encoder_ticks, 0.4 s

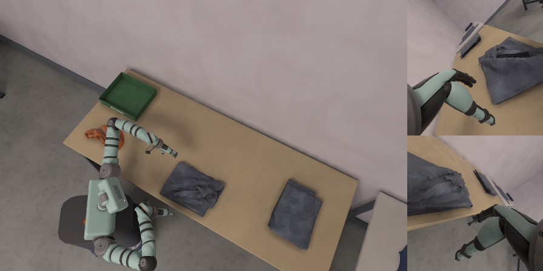R joints 132 55 -83 132 110 -113 149, 471 -51 921, 10 -1 -99, 99 -9 10, 75, tips 13 -5 105, 18 81 107, 4 84 105. L joints 141 113 -101 122 119 -70 39, 510 321 979, 8 -4 -100, -93 34 -9, 76, tips 12 5 105, 18 -84 105, 4 -83 106. Torso joints 92. Base. Camera 641 -414 2741, 6 44 -90, 100 -9 2
3545,2674,1109,3555,3301,761,3738,75,13,-5,105,18,81,107,4,84,105,3658,3335,904,3437,3402,1247,2493,76,12,5,105,18,-84,105,4,-83,106,92,0,0,2048

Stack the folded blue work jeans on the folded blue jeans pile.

3607,2472,1054,3448,3314,734,3876,75,12,-5,105,18,84,105,4,85,105,3597,3286,846,3367,3460,1432,2188,76,13,5,105,18,-83,105,3,-83,105,92,0,0,2048
